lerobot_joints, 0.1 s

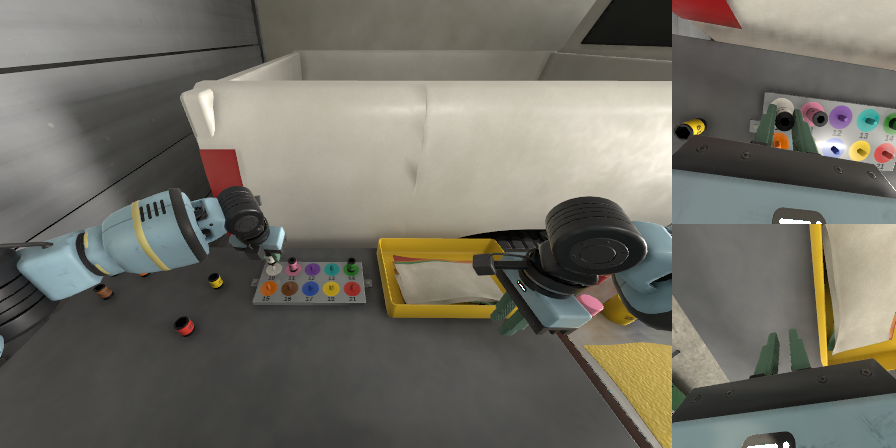R joints 95 66 -64 129 87 -100 -30, 393 -296 128, -1 0 -100, 100 0 -1, 15. L joints 106 35 -85 93 66 -78 53, 603 173 66, 31 -3 -95, -10 -100 0, 22. Torso joints 400. Base. Head 0 40. Camera 201 0 514, 77 0 -64, 0 -100 0
{"right_j1.pos": 95.5, "right_j2.pos": 65.9, "right_j3.pos": -64.1, "right_j4.pos": 128.5, "right_j5.pos": 87.4, "right_j6.pos": -100.0, "right_j7.pos": -29.7, "right_grip.pos": 14, "left_j1.pos": 105.6, "left_j2.pos": 35.5, "left_j3.pos": -85.0, "left_j4.pos": 92.9, "left_j5.pos": 66.2, "left_j6.pos": -77.8, "left_j7.pos": 53.3, "left_grip.pos": 20, "t1.pos": 400.3, "forward.pos": 0.0, "left.pos": 0.0, "turn_left.pos": 0.0, "pan.pos": -0.1, "tilt.pos": 40.0}

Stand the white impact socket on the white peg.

{"right_j1.pos": 95.5, "right_j2.pos": 66.0, "right_j3.pos": -64.1, "right_j4.pos": 128.5, "right_j5.pos": 87.4, "right_j6.pos": -100.0, "right_j7.pos": -29.7, "right_grip.pos": 14, "left_j1.pos": 104.8, "left_j2.pos": 35.4, "left_j3.pos": -85.2, "left_j4.pos": 92.7, "left_j5.pos": 65.4, "left_j6.pos": -77.0, "left_j7.pos": 53.3, "left_grip.pos": 13, "t1.pos": 400.3, "forward.pos": 0.0, "left.pos": 0.0, "turn_left.pos": 0.0, "pan.pos": -0.2, "tilt.pos": 40.0}
